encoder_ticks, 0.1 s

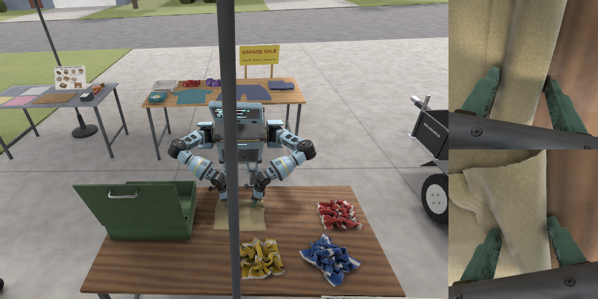R joints 141 27 -124 105 -69 46 -27, 494 -69 19, -1 31 -95, -100 -1 1, 54. L joints 137 30 -118 106 -75 51 -24, 493 75 19, 0 -30 -95, -100 1 -1, 54. Torso joints 334. Base. Camera 1735 7 1265, -83 -6 -56, -4 100 -5
3658,2356,640,3240,1267,2573,1746,54,3608,2392,710,3251,1193,2633,1780,54,334,0,0,2048

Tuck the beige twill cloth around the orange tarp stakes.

3658,2356,640,3240,1267,2573,1746,48,3608,2393,710,3251,1194,2633,1780,48,334,0,0,2048
